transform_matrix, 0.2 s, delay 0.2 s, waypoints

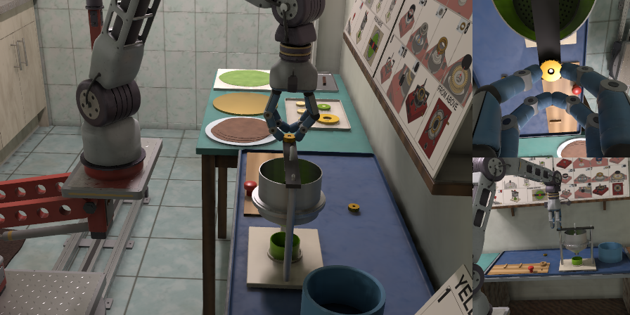R 766 -325 243, -1 0 -100, -100 5 1, 18, tips 17 -17 146, 18 17 146, -18 6 143, -18 -5 142. Camera 694 -1388 675, -3 91 -42, 100 4 2
matrix: -0.053 -0.999 -0.007 0.766 -0.999 0.053 0.004 -0.325 -0.004 0.007 -1.000 0.243; gripper: 0.018; thumb: 0.017 -0.017 0.146; index: 0.018 0.017 0.146; middle: -0.018 0.006 0.143; ring: -0.018 -0.005 0.142

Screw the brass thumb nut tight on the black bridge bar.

matrix: -0.235 -0.972 -0.006 0.768 -0.972 0.235 0.005 -0.326 -0.004 0.007 -1.000 0.243; gripper: 0.003; thumb: 0.018 0.004 0.137; index: 0.018 -0.013 0.131; middle: -0.018 -0.012 0.133; ring: -0.018 0.013 0.132
